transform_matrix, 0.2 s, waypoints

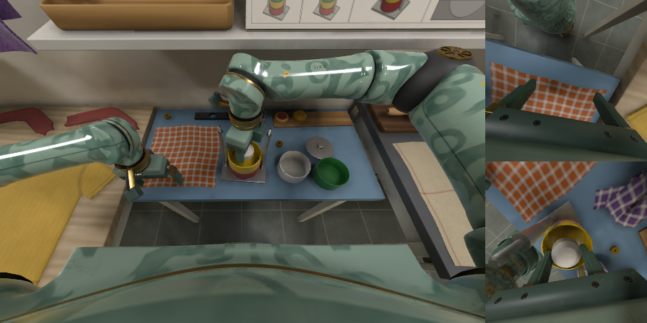R 411 -9 118, 0 0 -100, 92 -40 0, 52. L 345 249 46, -1 0 -100, -5 100 0, 110. Base. Camera 160 0 506, 48 0 -88, -1 -100 0
right matrix: 0.397 0.918 0.001 0.411 0.918 -0.397 -0.003 -0.009 -0.002 0.002 -1.000 0.118; gripper: 0.052
left matrix: -0.999 -0.049 -0.005 0.345 -0.049 0.999 0.001 0.249 0.005 0.001 -1.000 0.046; gripper: 0.110
base: 0.000 0.000 0.000

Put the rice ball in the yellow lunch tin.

right matrix: 0.396 0.918 0.003 0.411 0.918 -0.396 -0.002 -0.009 0.000 0.004 -1.000 0.101; gripper: 0.051
left matrix: -0.999 -0.049 -0.005 0.345 -0.049 0.999 0.001 0.249 0.005 0.002 -1.000 0.046
